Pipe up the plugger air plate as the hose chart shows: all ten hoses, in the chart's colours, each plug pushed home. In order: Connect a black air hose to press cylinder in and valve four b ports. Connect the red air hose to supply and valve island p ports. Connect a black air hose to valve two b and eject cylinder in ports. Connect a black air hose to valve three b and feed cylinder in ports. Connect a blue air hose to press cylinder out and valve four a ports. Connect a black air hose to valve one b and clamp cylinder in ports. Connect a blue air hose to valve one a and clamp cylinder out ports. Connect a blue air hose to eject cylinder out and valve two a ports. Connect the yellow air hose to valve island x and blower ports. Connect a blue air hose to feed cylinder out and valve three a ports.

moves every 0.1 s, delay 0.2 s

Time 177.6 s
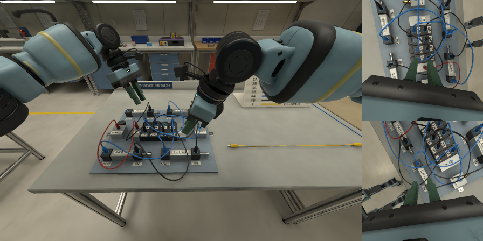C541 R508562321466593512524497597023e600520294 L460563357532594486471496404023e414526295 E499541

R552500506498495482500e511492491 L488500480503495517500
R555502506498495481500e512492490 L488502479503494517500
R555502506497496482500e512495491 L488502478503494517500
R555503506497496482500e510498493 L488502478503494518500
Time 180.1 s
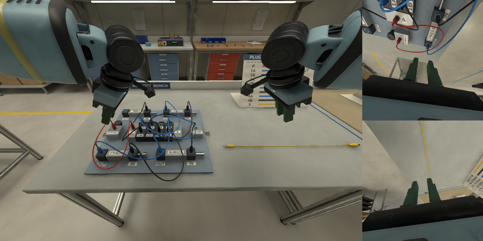C541 R583559330550587501497500600023e616512281 L444561327450587499503500400023e408504284 E499541

B501475499
B501473500
B501472500
R500500500 B501470500
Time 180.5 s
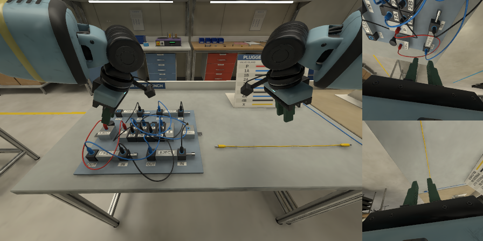C541 R583559330550587501497500600023e616512281 L444561327450587499503500400023e409504284 E499541

B501468500
B501466499
B501464499
B501463500
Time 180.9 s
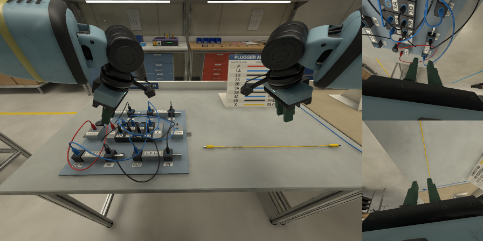C541 R583559330550587501497500600023e616512281 L444561327450587499503500400023e408504284 E499541

B501462500
B501462499
B501461499
B501461500
